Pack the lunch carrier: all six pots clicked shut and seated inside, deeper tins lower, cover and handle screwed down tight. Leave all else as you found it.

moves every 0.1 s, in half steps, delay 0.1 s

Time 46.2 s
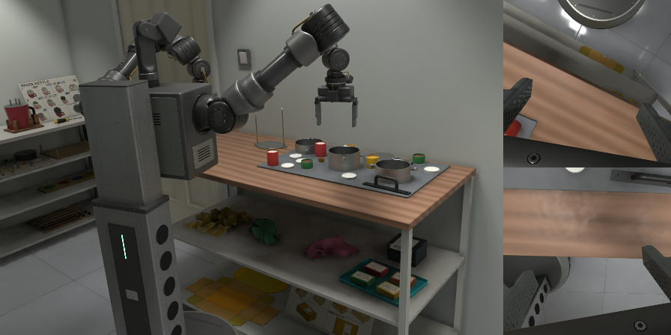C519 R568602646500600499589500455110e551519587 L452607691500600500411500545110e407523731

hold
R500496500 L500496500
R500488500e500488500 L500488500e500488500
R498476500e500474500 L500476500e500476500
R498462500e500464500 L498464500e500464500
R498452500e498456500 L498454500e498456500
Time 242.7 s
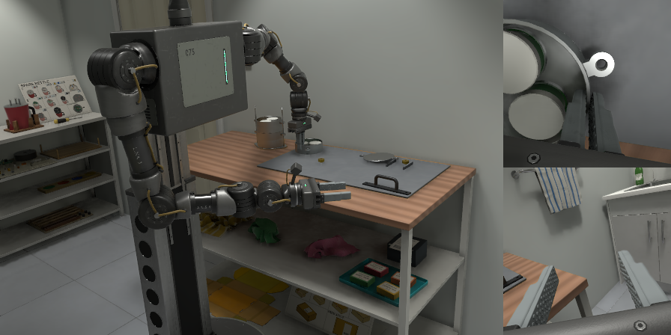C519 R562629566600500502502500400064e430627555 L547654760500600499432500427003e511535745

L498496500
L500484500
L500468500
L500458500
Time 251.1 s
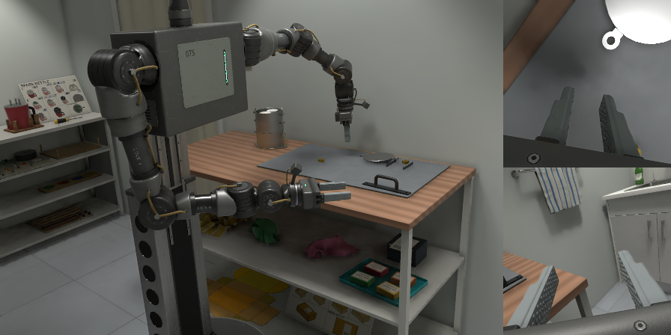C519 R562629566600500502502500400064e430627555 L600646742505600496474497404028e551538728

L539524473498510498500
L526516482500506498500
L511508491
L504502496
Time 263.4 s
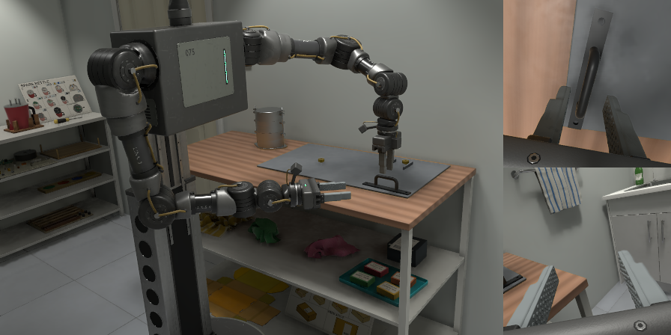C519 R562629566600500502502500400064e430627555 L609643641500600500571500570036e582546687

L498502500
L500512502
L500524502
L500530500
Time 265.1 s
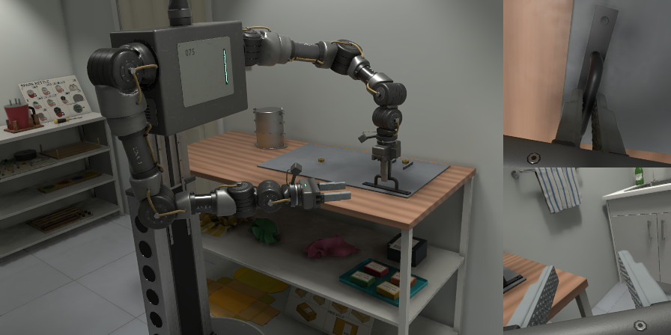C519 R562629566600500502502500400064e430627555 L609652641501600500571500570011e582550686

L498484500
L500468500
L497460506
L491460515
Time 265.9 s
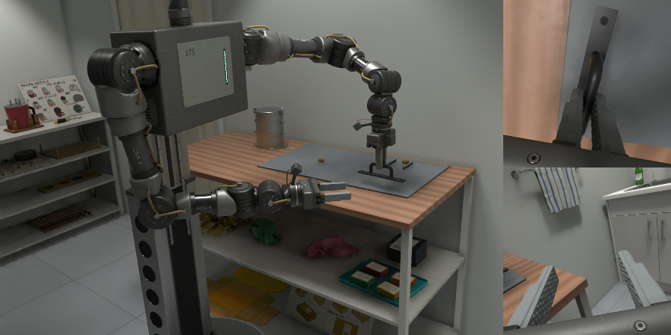C519 R562629566600500502502500400064e430627555 L604640650500600500571500571011e576543701

L435468612500496500500
L435466612
L435468612502496502500
L435468610
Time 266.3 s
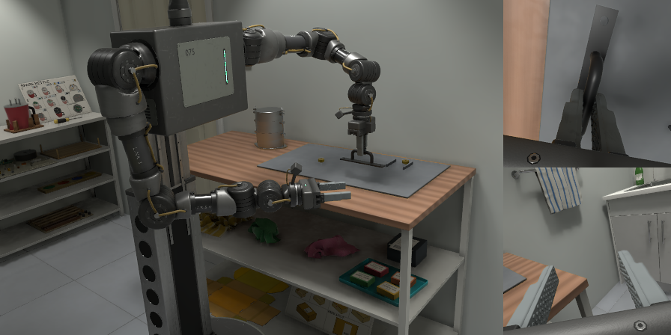C519 R562629566600500502502500400064e430627555 L591634674500600500569500572011e559537722

Re500500498 L437468611500496500500e394470581
L437468611e387474572
L435468610500496500500e384476563
L435468614
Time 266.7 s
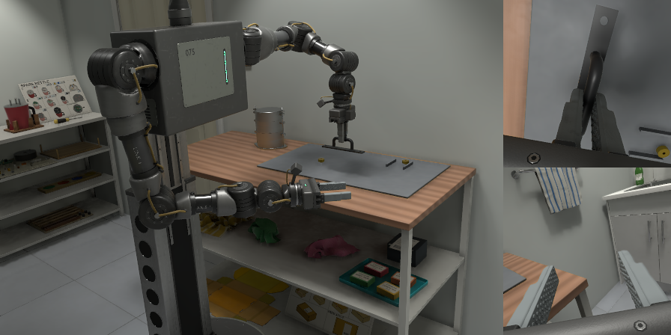C519 R562629566600500502502500400064e430627555 L578627697500600500567500574011e536530737

L437468613
L437468611500498500500
L437466613500496500500e391472522
L437468613500496500500e398476515
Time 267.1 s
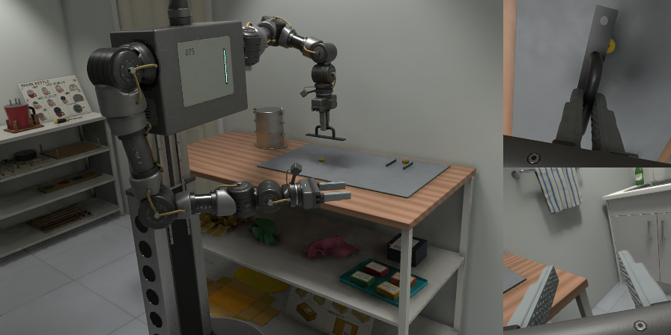C519 R562629566600500502502500400064e430626555 L566621717500600500566500575011e518525743

L437468611502496500500e407474507
L435468612502496500500e420470501
L437466613e428470497
L437466613500496500500e440472494
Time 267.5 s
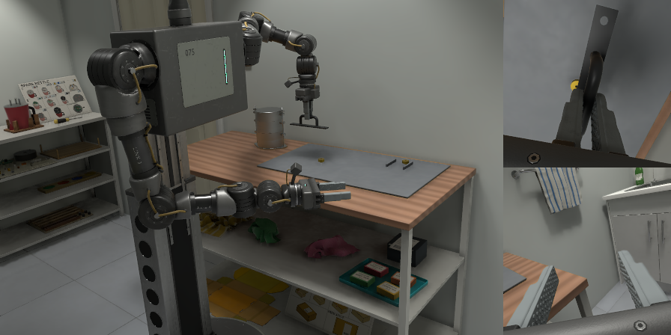C519 R562629566600500502502500400064e430627555 L551614744500600500564500577011e494518745

L437468613e450476493
L435468612502496500500e465474493
L437468611
L437468613502496500500
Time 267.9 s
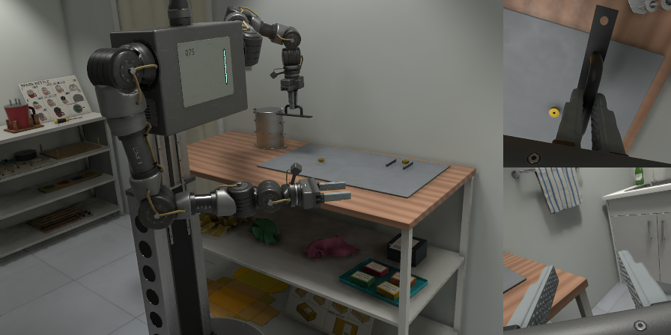C519 R562629566600500502502500400064e430626555 L538607767500600500562500578011e486513743

L435468612
L437470611500498500500
L440478609500498500500
L442484605502496500500
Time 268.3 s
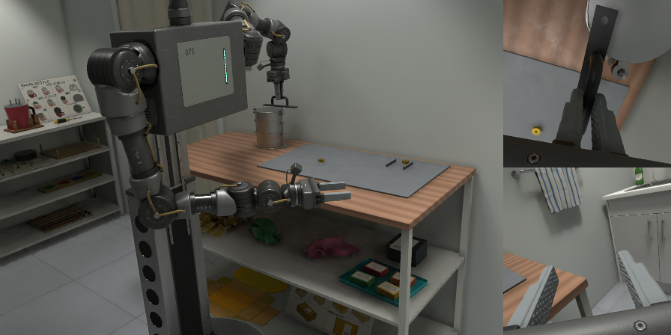C519 R561629566600500502502500400064e430626555 L525601790501600499561500579011e491511743

L454496586
L466508563502498502500
L481518534
L495524514
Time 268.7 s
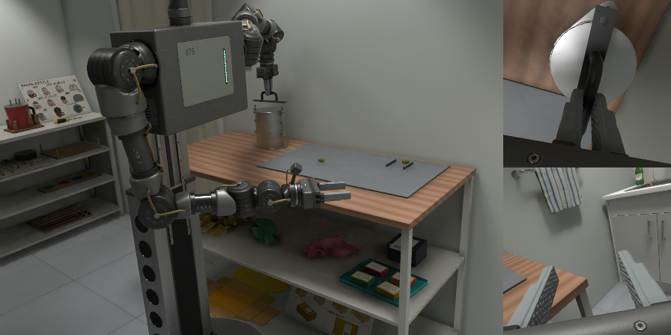C519 R562629566600500502502500400064e430626555 L516601806500600500559500581011e501518745

L500518500
hold
hold
hold
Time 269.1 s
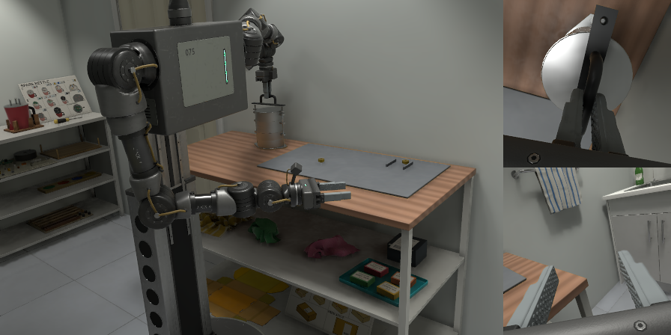C519 R562629566600500502502500400064e430626555 L516604807500600500559500581011e502519745

hold
L500502500
L500504500502500498500
L500508500
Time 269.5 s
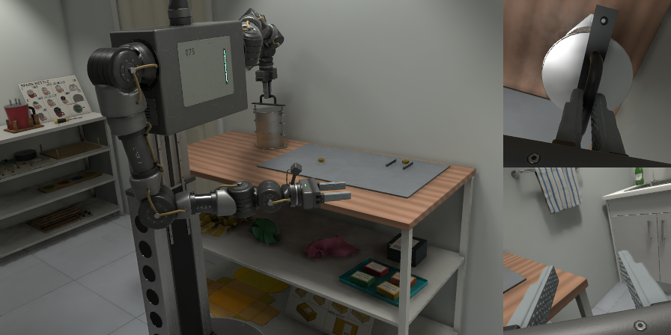C519 R562629566600500502502500400064e430626555 L516604807500600500559500581011e501519745

L498510500
L500510498
L500510498
L500508500
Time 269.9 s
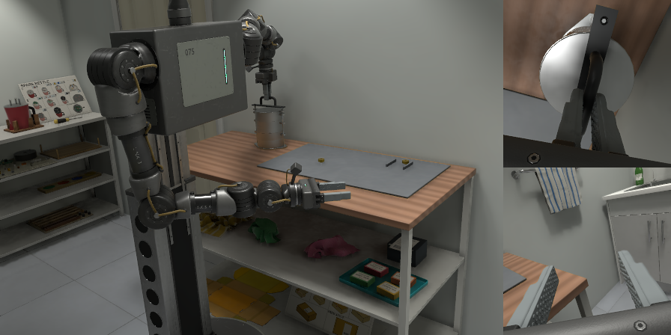C519 R562629566600500502502500400064e430626555 L516606807501600501559499581011e500521745

hold
hold
hold
L500502498
L500506498
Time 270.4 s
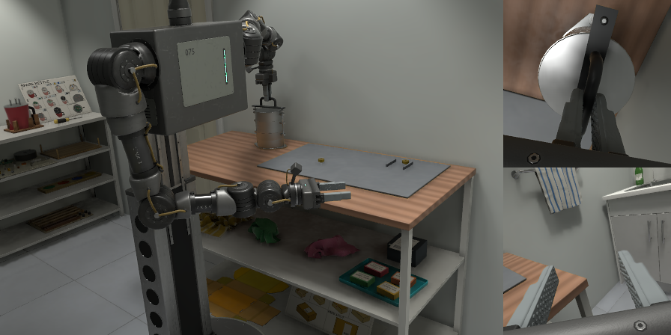C519 R562629566600500502502500400064e430626555 L516607807501600501559499581011e500521745

L500510500
L500510500
L500510500
L498508500
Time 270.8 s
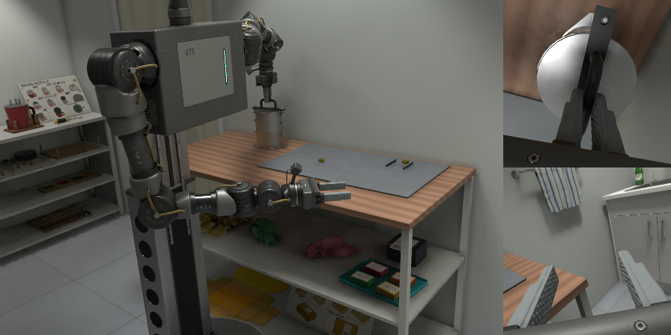C519 R562629566600500502502500400064e430626555 L516609807501600501559499581011e501523745

hold
hold
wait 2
L500502500500500500526
hold
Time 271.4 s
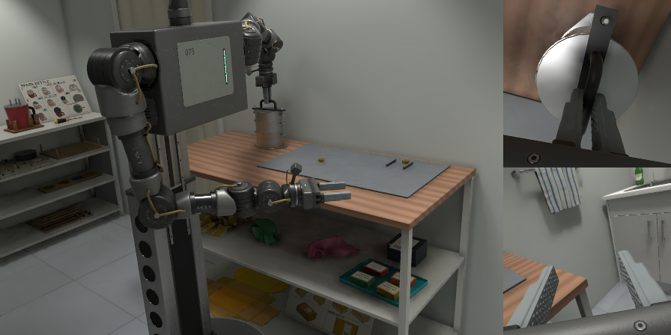C519 R562629566600500502502500400064e430626555 L515610807501600501559499581011e500523745

hold
hold
hold
L500498498
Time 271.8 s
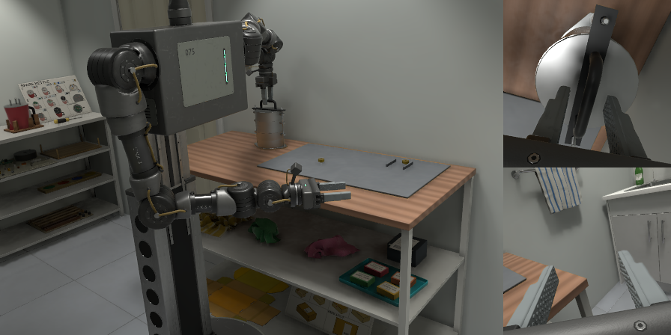C519 R562629566600500502502500400064e430626555 L516610807501600501559499581037e500523745

L500492498
L500480500
L500468500
L498460500
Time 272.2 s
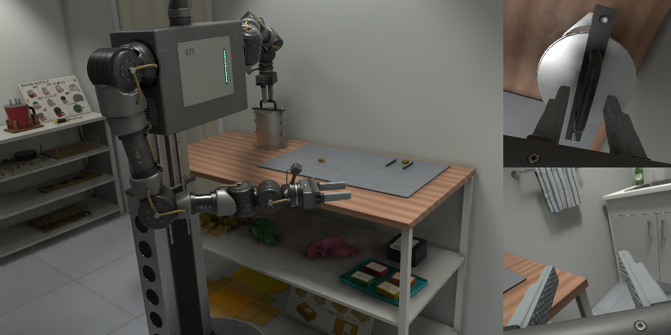C519 R562629566600500502502500400064e430626555 L516607807501600501559499581037e500521745

L498462498
L500468498
L500480500
hold
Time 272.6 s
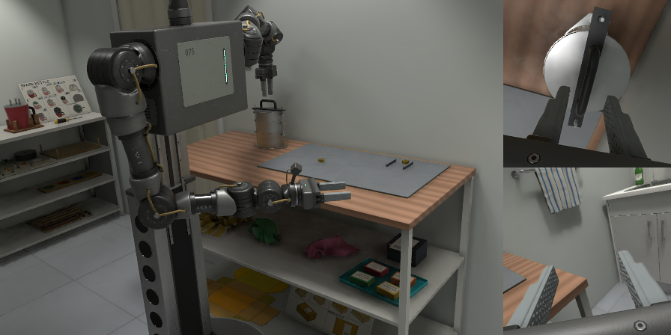C519 R562629566600500502502500400064e430626555 L516600807501600501559499581037e500516745

L500498500
hold
hold
B501500500
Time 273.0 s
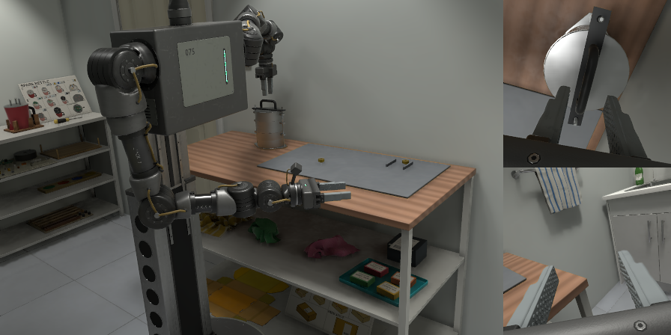C519 R562629566600500502502500400064e430626555 L516600807501600501559499581037e500516745

B509500497
B522500491
L504498496 B537499485
B549499479
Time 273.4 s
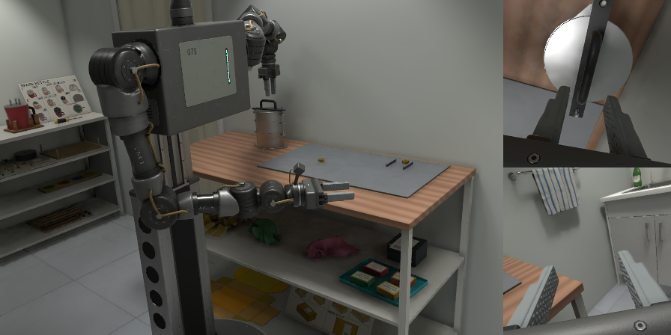C519 R567628559600500499499500400064e436626550 L526600801502600500561499579037e510516738

B554499479
L505496494 B554499479
B549499481
L491502505 B539499485
